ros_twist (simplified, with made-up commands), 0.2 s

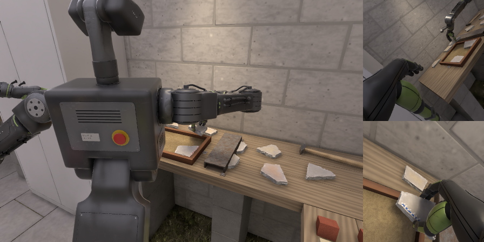R 494 -246 101, -1 0 -100, 81 -58 0, 52, tips 15 14 124, 24 78 125, 7 83 125, -10 43 56, -22 41 51. L 301 440 283, 28 -38 -88, -51 72 -47, 96, tips 15 12 123, 21 -106 124, 4 -106 125, -13 -107 122, -28 -104 102. Base. Camera -554 -262 603, 91 9 -41, 9 -100 -2

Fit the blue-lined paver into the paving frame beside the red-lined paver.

right_twist: {linear: {x: 0.004, y: 0.004, z: -0.108}, angular: {x: -0.04, y: 0.00, z: -0.06}}
right_gripper: {position: 0.037}
right_thumb: {thumb_x: 0.000, thumb_y: 0.000, thumb_z: 0.000}
right_index: {index_x: 0.000, index_y: 0.000, index_z: 0.000}
right_middle: {middle_x: 0.000, middle_y: 0.000, middle_z: 0.000}
right_ring: {ring_x: 0.000, ring_y: 0.000, ring_z: 0.000}
right_little: {little_x: 0.000, little_y: 0.000, little_z: 0.000}
left_twist: {linear: {x: -0.002, y: 0.000, z: 0.000}, angular: {x: 0.00, y: 0.00, z: 0.00}}
left_gripper: {position: 0.096}
left_thumb: {thumb_x: 0.000, thumb_y: 0.000, thumb_z: 0.000}
left_index: {index_x: 0.000, index_y: 0.000, index_z: 0.000}
left_middle: {middle_x: 0.000, middle_y: 0.000, middle_z: 0.000}
left_ring: {ring_x: 0.000, ring_y: 0.000, ring_z: 0.000}
left_little: {little_x: 0.000, little_y: 0.000, little_z: 0.000}
cmd_vel: {linear: {x: 0.000, y: 0.000}, angular: {z: 0.00}}
